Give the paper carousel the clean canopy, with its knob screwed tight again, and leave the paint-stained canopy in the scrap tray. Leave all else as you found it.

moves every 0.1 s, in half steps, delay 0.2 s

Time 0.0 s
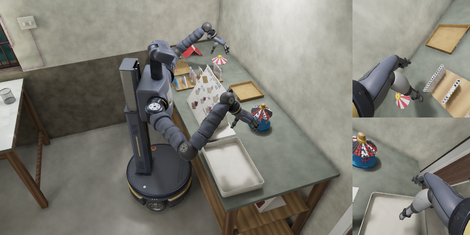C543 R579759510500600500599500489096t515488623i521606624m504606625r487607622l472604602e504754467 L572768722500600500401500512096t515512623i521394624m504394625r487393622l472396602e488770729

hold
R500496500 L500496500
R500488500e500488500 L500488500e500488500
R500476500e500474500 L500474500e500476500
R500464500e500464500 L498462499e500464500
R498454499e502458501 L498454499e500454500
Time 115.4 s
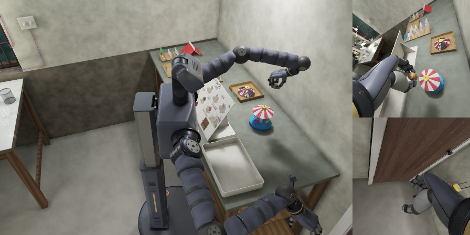C543 R614770379500600500592500461060t515509624i521584625m504585625r487584622l472587609e520724350 L633738571500600500575501434017t514468624i523436625m506437626r490457556l478459551e575683566

Rt549538489i503534490m500531500r499517499l498506498
Rt550560471i505545481m501553488r497539492l494517493
Rt524571456i504537479m501554477r496545485l490529482
Rt491561459m501530483r497534482l491527480
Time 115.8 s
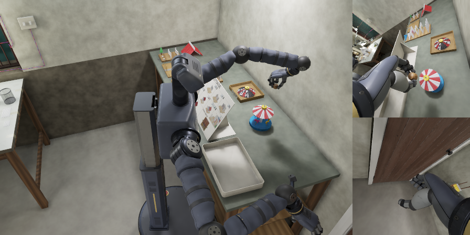C543 R614770379500600500592500461061t543524624i522601623m503598627r487591622l472588609e520724350 L633738571500600500575500434017t514468624i523436625m506437626r490457556l478459551e575683566

Rt486533477i501509492m500511491
Rt485513493i501507493m500506494r499510491 Lt503484495m500509496
Rt493504499r499506494l499503496
R500502506500498500500r499505495
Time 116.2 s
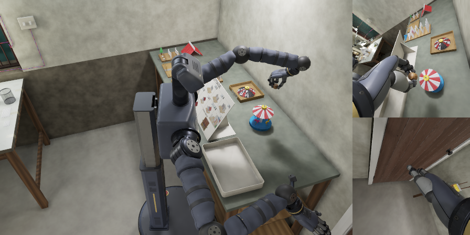C543 R614770379500600500592500461028t563600575i526639602m504648607r483637605l461620589e520724350 L633738571500600500575501434017t514468624i523436625m506437626r490457556l478459551e575683566

R498510518500494500500 L498504500
R498518538500488500500t501499500 L498508502500498500500
R497528560500482500500t501499500 L496514504500496500500
R497534582500476500500t499500500 L494520504500494500500
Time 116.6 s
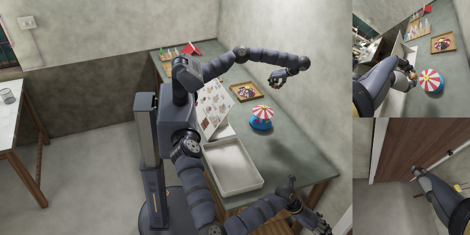C543 R614771381500600500593500463029t556604574i527643597m504653602r482644598l460622585e520724350 L633738571500600500575501434017t515469624i523436625m506437625r490457556l478459551e575683566

R495540602500470500500 L494524504500494500500
R495542614500466500500 L494524506500492500500
R495540618500466500500 L492524506500492500500
R495536620500466500500 L492524504500494500500
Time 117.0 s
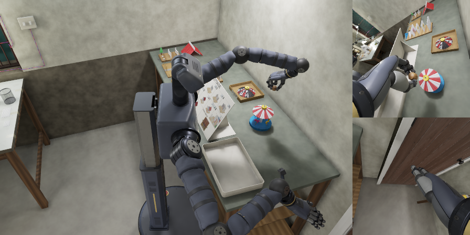C543 R613778397500600500598500479029t556604574i527643597m504653602r482645597l460622585e525729352 L632742572500600500578501437017t515469624i523436625m506437625r490457556l478459551e575684568

R495530620500466500500 L494524504500494500500
R497522620502466500500 L494524504500492500500
R497512622502466500500 L494524504498492500500
R497506622500466500500 L494522504498494500500
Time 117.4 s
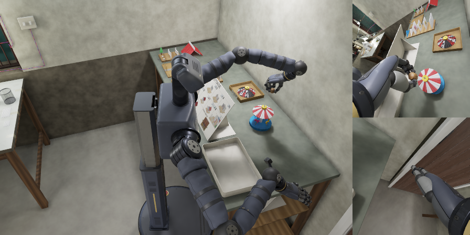C543 R612786423500600500600500505029t555604574i527643597m504653602r482645597l460622585e536738359 L631747573500600501581501441017t515469624i523436625m506437625r490457556l478459551e575686570

R497502624500466500500 L494520504500496500500
R497500624500466500500 L494520504500496500500
R497500622500466498500 L494518504500496500500
R497500622502466498500 L494516504500496500500e500500502
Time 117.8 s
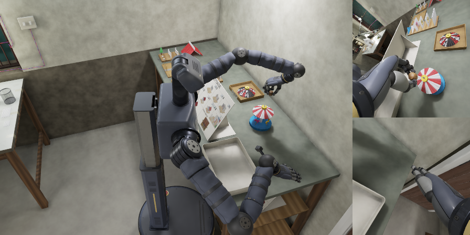C543 R611788449500600500595501530029t555604574i527643597m504653602r482645597l460622585e549745371 L629752573500600500584500445017t515469624i523436625m506437625r490457556l478459551e575688572

R499500624502466500500 L494516502500496500500
R499500624500466500500 L496516502500496500500t500483495
R499500622500468500500 L496518504500496500500
R499504618502470500500 L496516504500496500500
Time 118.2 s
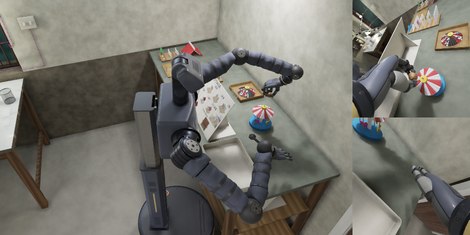C543 R611788476500600500585500553029t555604574i527643597m504653602r482645597l460622585e562749387 L628756574500600500585500448017t515469624i523436625m506437625r490457556l478459551e575689572

R499512610502472500500 L494516502500496500500
R499520600502476498500 L494516502500496500500
R499532588502480498500 L496516502500496500500
R499540580500484500500e517494568 L496516502500496500500
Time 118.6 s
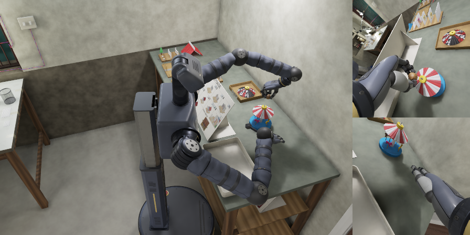C543 R611789501499600500570501571029t555604574i527643597m504653602r482645597l460622585e571749406 L627760575500600500587500450017t514469624i523436625m506437625r490457556l478459551e575691574

R501546574500486500500 L496516502500496500500
R501544570502488498500 L496514502500496500500
R499542562502490500500 L496512502
R499532548500492500500 L496510502500498500500
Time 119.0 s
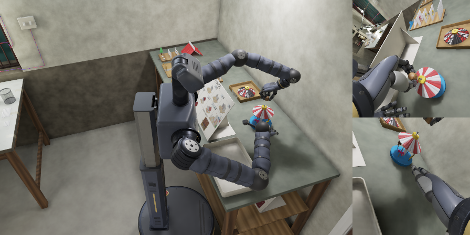C543 R611797519500600499560501580029t555604574i527643597m504653602r482645597l460623585e575749422 L627764575500600500588500453017t514469624i523436625m506437625r490457556l478459551e575693574

R500522532500494498500 L496508500
R500514518
Lt502483494i498508498
R500500500502500500500
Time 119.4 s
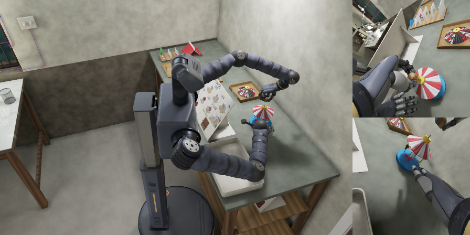C543 R611804530500600499555501584029t555604574i527643597m504653602r482645597l460623585e574750433 L626766576500600500589500454017t514469624i523436625m506437625r490457556l478459551e575694575

hold
hold
hold
R500506506 L500504500
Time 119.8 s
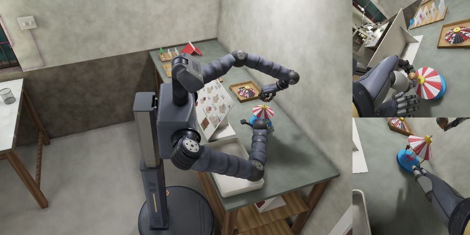C543 R611805531500600500554500584029t555604574i527643597m504653602r482645597l460623585e574751434 L626766576500600500589500454017t514468624i523436625m506437625r490457556l478459551e575694575

R500512512e502492514 L500508500
R500522522e504488526 L500516500498500502500
R502528530 L500522502496500504500
R502532530 L500524500
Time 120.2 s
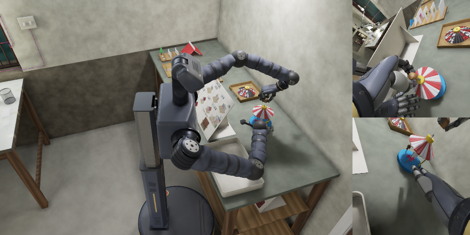C543 R611807533500600500554500584029t555604574i527643597m504653602r482645597l460623585e574751435 L626767576500600500589500454017t514468624i523436625m506437625r490457556l478459551e575694575

R502530526 L500522500
R500528516 L500520498
R500526508 L500518500
R500524504 L500514500
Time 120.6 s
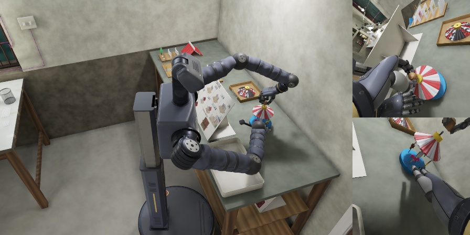C543 R611814539500600500554500584029t555604574i527643597m504653602r482645597l460623585e573751443 L626772576498600498589501454017t514468624i523436625m506437625r490457556l478459551e576698575

R500522502 L500512500e500514506
R500520498 L500510500
R500516498 L500510502
R500514498m500496505
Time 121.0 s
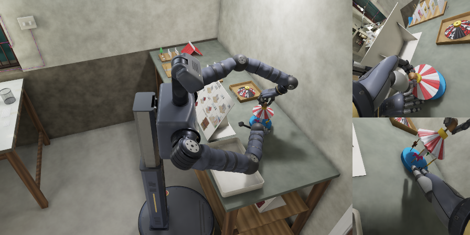C543 R611817540501600502554498584031t555604574i527644596m504657598r482645597l460623585e571753445 L626775575498600498589501454017t515468624i523436625m506437625r490457556l478459551e577700575

Rm500495506 L502502500
Rm501494507
Ri500498502
Rm501493508
